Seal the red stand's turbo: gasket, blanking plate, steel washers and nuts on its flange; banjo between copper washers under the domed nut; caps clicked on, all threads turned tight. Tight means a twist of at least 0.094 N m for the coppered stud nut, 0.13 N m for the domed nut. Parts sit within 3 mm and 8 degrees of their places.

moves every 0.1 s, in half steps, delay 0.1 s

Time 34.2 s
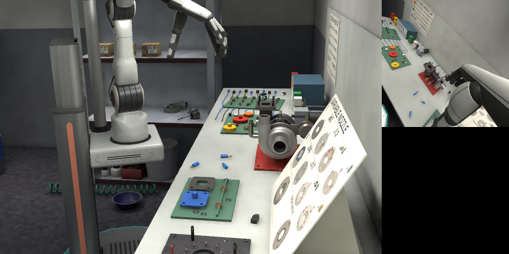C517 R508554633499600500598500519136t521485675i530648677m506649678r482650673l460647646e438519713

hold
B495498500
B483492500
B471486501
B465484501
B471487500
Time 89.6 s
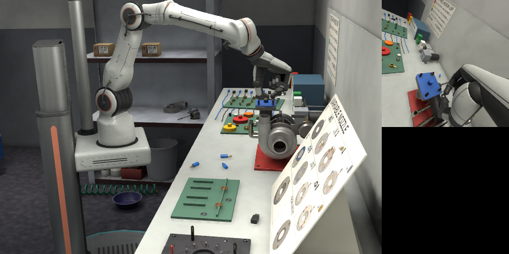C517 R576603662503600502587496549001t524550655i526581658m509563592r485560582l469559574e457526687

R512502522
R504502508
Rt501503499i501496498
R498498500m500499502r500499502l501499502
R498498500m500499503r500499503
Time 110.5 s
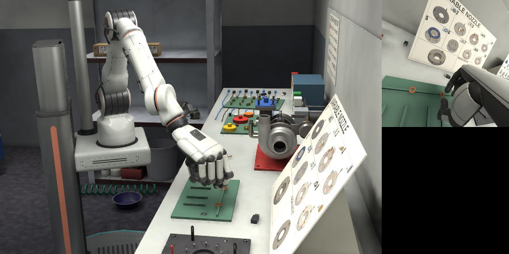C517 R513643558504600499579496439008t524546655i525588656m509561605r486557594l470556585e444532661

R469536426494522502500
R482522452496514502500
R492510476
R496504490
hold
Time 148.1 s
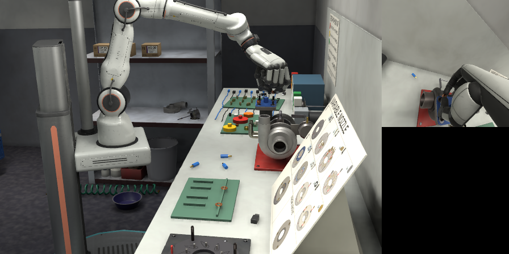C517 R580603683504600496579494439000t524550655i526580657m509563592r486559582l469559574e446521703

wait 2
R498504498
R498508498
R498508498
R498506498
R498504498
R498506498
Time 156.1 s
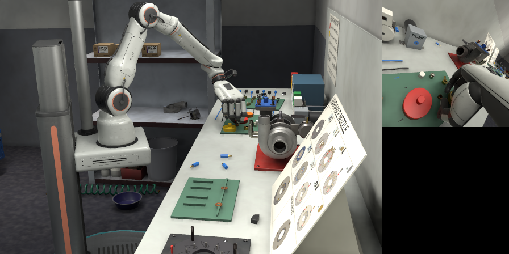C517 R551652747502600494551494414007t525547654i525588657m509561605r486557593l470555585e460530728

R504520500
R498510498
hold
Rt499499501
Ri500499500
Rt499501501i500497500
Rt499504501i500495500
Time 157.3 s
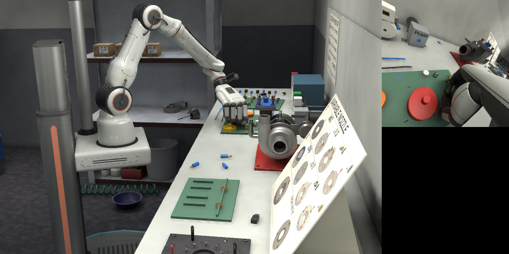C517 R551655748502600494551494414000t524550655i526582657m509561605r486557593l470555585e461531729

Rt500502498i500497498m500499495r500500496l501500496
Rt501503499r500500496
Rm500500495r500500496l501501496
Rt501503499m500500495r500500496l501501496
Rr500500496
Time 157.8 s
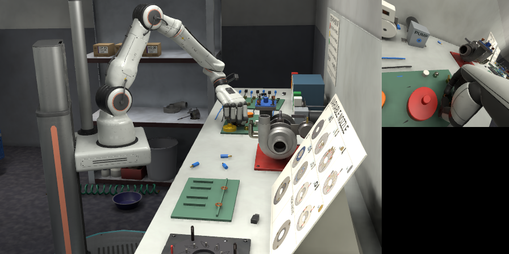C517 R551655748502600494551494414000t524550654i526581656m509561599r486557588l470556580e461531729

Rm500500496r500501496l500501497
hold
Rm500501497r499501497l500501498
hold
Rm500502498r499502498l500501498
hold
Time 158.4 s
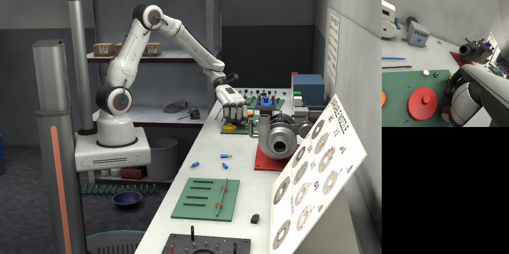C517 R552655748502600494551494415000t524550654i526581656m509562593r486558582l469558575e462531729

R498494498
R498490498
R498486498
R500484500
R500484500
R498488498
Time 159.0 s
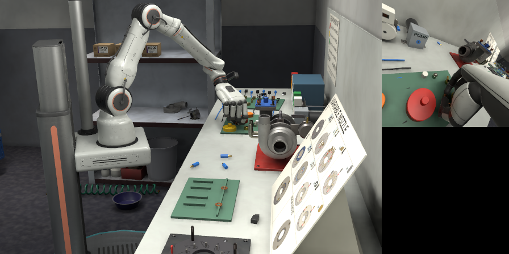C517 R552652748502600494551494414001t524550654i526581656m509563592r486559582l469559574e460530728

hold
R498496498
hold
hold
R504480482500488498500
R510458464500474498500
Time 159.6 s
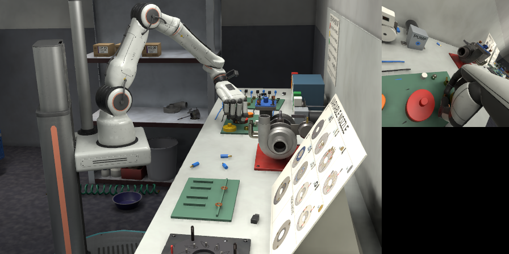C517 R552651748502600494552493415001t524550654i526581656m509563592r486559582l469559574e460529728

R514436446502460500500
R517430438502448500500
R517428434500440500500
R515432436500440500500
R516440442500444498500
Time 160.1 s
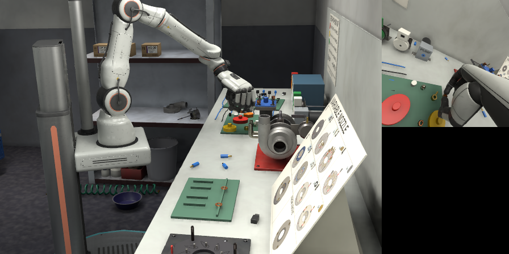C517 R556635733504600496584495447001t524550654i526581656m509563592r486559582l469559574e444521712

R514448450500450498500
R512458458500456498500
R512464464502464498500
R508472470502470500500
R508476474500472500500
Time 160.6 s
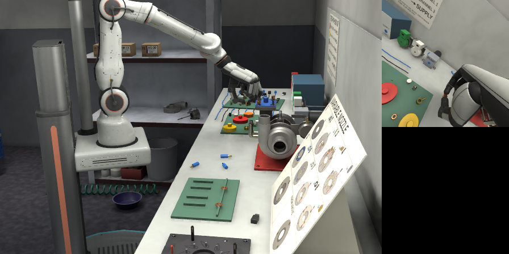C517 R560623721505600499599495489001t524550654i526581656m509563592r486559582l469559574e430519704

R508478476500476498500
R506478476500478498500
R506480476500476500500
R506482476500476500500
R506480476500474500500
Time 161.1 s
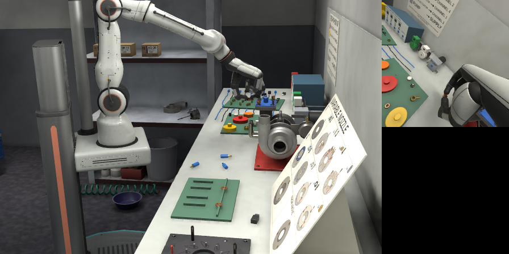C517 R562617714505600500599495511001t524550654i526581656m509563592r486559582l469559574e429519703

R506478474502472500500
R508476470502470500500
R510474466500466500500
R512470462500458500500
R516468454500452500500
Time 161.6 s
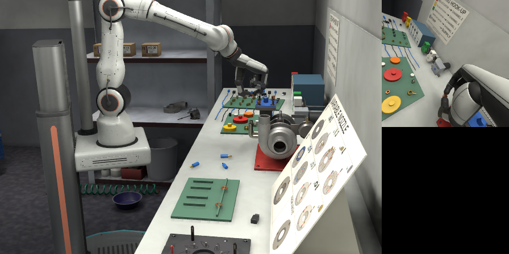C517 R564610706505600502591495541001t524550654i526581656m509563592r486559582l469559574e435519702

R518464444502446500500
R519464438502442502500
R521466430500440502500
R521470426500440502500
R521476424500444502500
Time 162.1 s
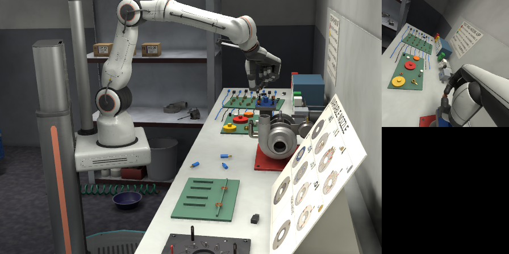C517 R570602692505600504561494579001t524550654i526581656m509563592r486559582l469559574e451523695

R521484426500448504500
R521496428500452504500
R521510430498456504500
R519520436498460504500
R514524450498470504500
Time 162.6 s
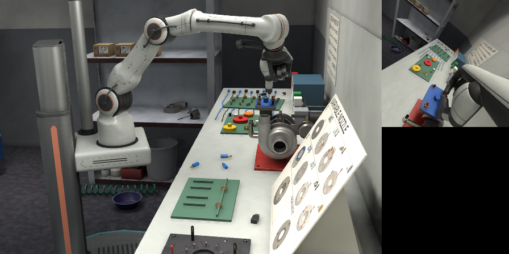C517 R576599672502600506520493598001t524550654i526581656m509563592r486559582l469559574e477539680

R510524466498480504500
R504516482498488502500
R500508492
hold
hold
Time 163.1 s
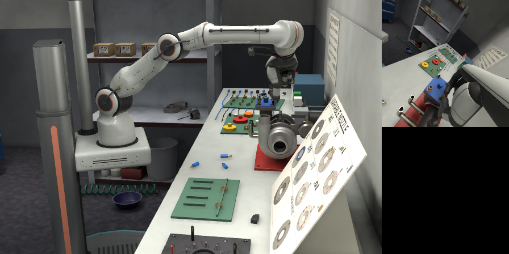C517 R578604665500600506506494600001t524550654i526581656m509563592r486559582l469559574e488553673

hold
hold
hold
R496498504
hold
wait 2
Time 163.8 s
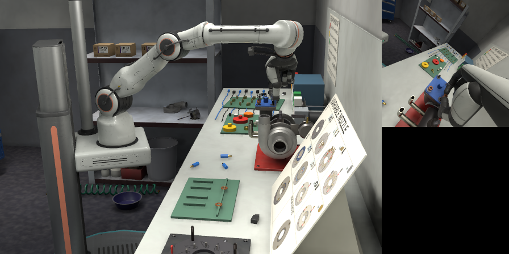C517 R578604666500600506506494600001t524550654i526581656m509563592r486559582l469559574e488552673

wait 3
R498504502
R498508502
R498508502
R500504502
R500504502
R500506504
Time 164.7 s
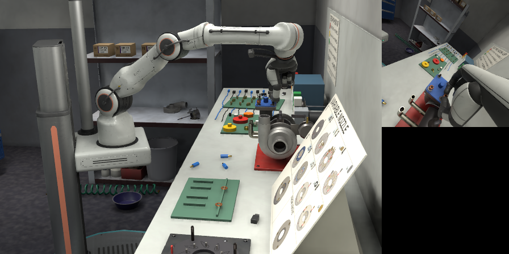C517 R578606666500600506506494600001t524550654i526581656m509563592r486559582l469559574e488552673

R498506502
R496506502
R496508500
R498506500
R498504500
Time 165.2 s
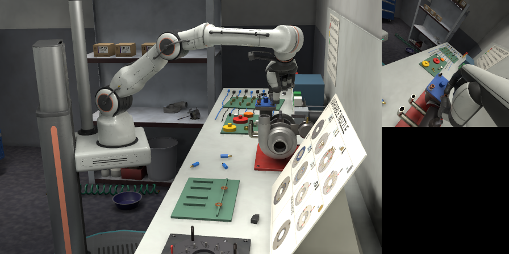C517 R578608666500600506506494600000t524550654i526581656m509563592r486559582l469559574e488552673

hold
hold
R498498500500518500500t501504500i501496498r500501500
R498498500500540500500t501507499i501493497
R496498500500556500500t501508497i501492496m500500499r500501499
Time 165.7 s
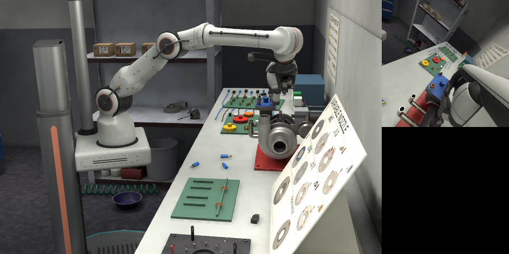C517 R578609666500600506511494599000t525551654i526581656m509563592r486560582l469559574e486550674

R496498500500568498500m500500498r500501498l500501499
R496498500500576496500t502508497
R496496500498582496500m500501498
R496496500498584498500
R494498502498580496500
